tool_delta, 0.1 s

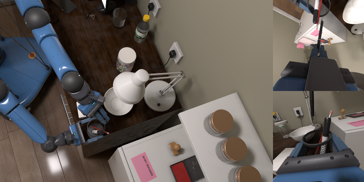R 28 1312 257, 93 5 36, 36 0 -93, 81. L 51 1141 261, 58 68 -45, 62 0 79, 11. Camera 1384, 15 94 32, 99 -16 0

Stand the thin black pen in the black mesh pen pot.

R499500500500500500494 L497497505501500500489
